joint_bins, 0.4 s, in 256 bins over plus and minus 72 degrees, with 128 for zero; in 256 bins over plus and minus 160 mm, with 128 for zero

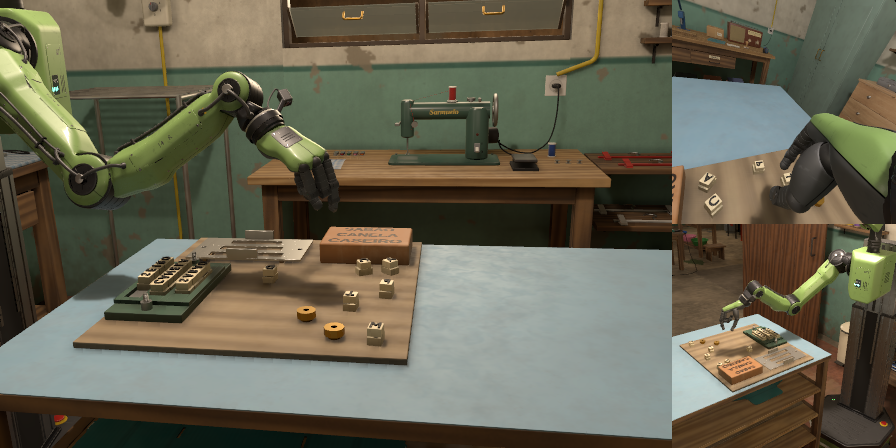R joints 40 23 84 -83 49, 675 -379 157, 30 11 -95, 60 -79 10, 13, tips 15 27 124, 15 67 125, 7 43 74, -10 40 66. Torso joints 684. Base. Camera 680 -1387 407, 1 96 -27, 100 -2 -3

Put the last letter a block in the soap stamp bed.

140 116 87 165 110 34 128 128 128 128 128 128 128 128 128 128 128 128 128 128 128 128
